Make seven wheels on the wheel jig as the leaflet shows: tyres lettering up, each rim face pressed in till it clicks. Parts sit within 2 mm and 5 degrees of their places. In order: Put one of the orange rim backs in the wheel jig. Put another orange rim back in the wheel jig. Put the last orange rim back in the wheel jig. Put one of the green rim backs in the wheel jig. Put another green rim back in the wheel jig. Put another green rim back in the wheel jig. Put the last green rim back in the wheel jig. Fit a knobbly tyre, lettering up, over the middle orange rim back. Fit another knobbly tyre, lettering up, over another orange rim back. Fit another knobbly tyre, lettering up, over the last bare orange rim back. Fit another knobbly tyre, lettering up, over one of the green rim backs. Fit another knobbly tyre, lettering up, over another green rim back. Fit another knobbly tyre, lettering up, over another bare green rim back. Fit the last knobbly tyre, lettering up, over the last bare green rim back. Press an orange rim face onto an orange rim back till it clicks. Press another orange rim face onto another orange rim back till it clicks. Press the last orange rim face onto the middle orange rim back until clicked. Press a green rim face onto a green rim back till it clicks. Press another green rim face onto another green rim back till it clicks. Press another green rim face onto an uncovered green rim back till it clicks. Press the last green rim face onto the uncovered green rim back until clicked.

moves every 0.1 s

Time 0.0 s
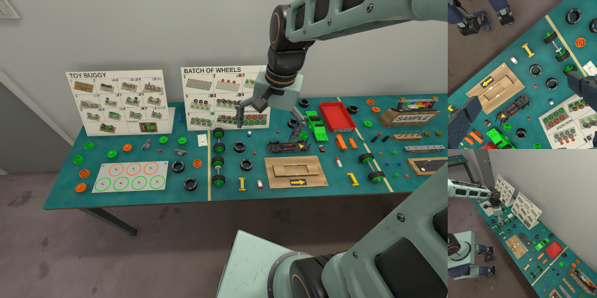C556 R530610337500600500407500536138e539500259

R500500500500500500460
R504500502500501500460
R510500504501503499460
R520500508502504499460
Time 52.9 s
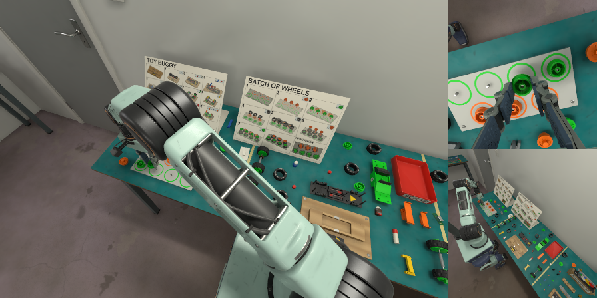C556 R424673350500600500406500535032e477555298

hold
hold
hold
hold
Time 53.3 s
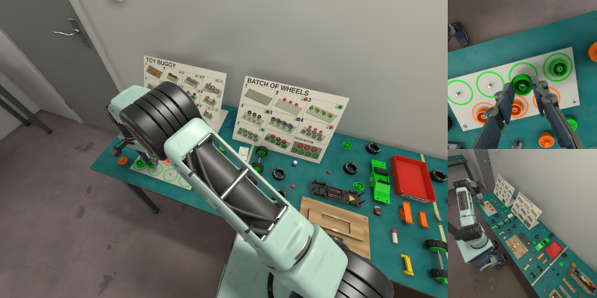C556 R425673350500600500406500535032e477555297

R500501500
R499508500
R499515501
R499518501
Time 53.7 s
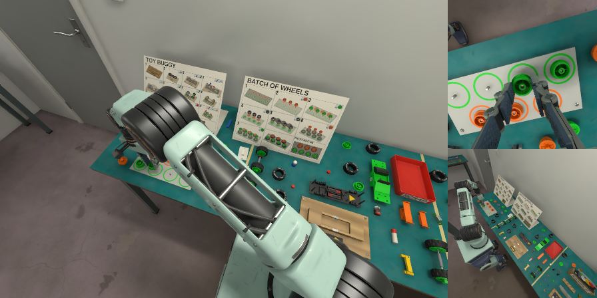C556 R424678350500600500406500535032e477558298

R499517501
R500514500
R500510500
R500508500
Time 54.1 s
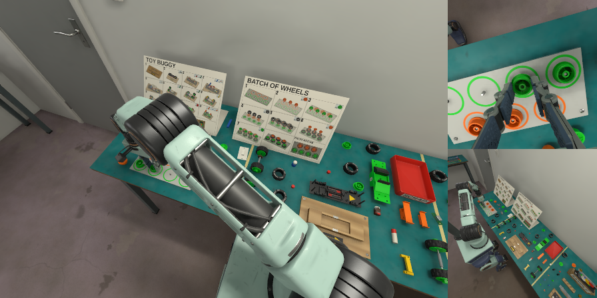C556 R424683350500600500406500535032e476562299

R500508500
R500505500
hold
hold
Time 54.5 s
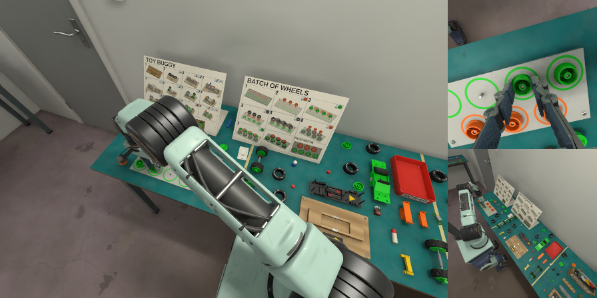C556 R424685350500600500406500535032e475564300

R500500500500500500514
hold
hold
hold
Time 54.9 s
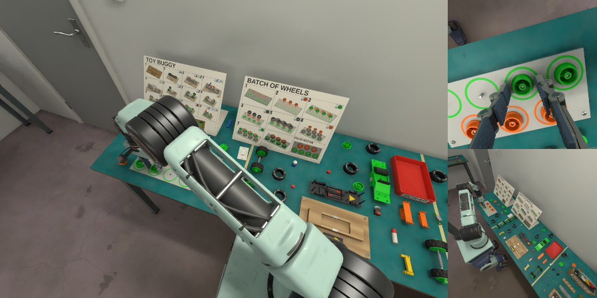C556 R424685350500600500406500535046e475563300

hold
hold
R500497500
R500490500
R501480500
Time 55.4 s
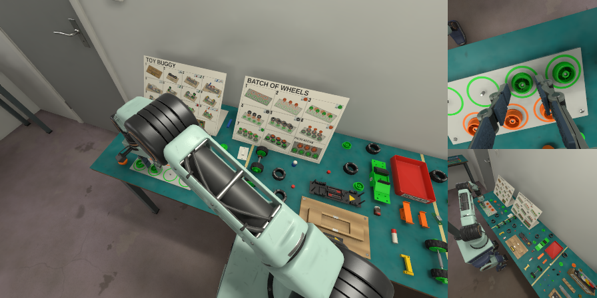C556 R424682350500600500406500535046e476562299

R504470500
R515469500501501499500
R532473501
R546484500
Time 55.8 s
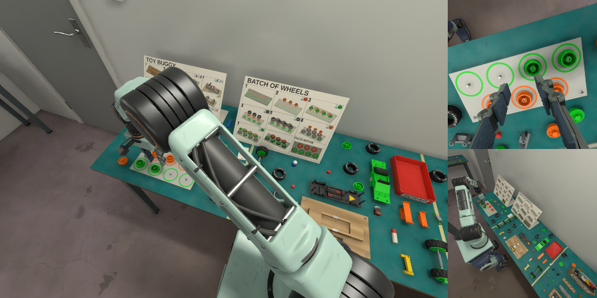C556 R434670351500600502407500536046e480549297

R552493501500501500500
R554499501500501499500
R555500501500501499500
R555501501500501499500
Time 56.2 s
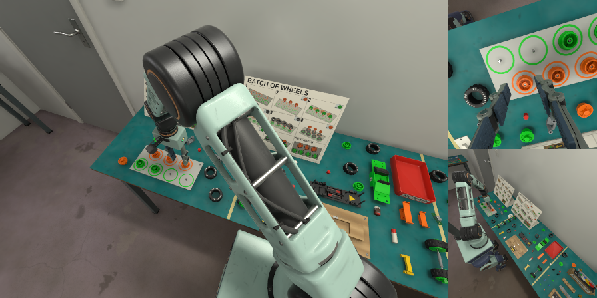C556 R458669351500600502407499537046e491537298

R555501501501501499500
R554500501
R554500500500501499500
R555500500500501499500
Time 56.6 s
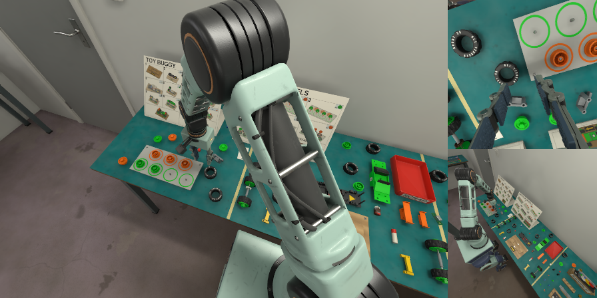C556 R482669351501600503408499538046e503530299

R555500501500501499500
R554500501501501499500
R555501501
R555500501500501499500
